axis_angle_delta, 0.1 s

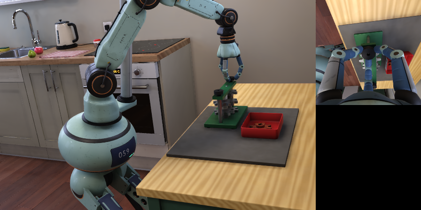R 325 399 167, 0 0 -100, 92 -39 0, 30, tips 0 -23 147, 20 12 147, -20 12 146. Base. Camera 1054 -973 587, -61 73 -31, 79 60 -12

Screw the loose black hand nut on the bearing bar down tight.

position: 0.0 0.0 0.0; rotation: 0.00 0.00 -1.00 30.4; gripper: 1.5; thumb: 0.0 0.7 -0.2; index: -0.9 -0.5 -0.4; middle: 0.6 -0.4 -0.3
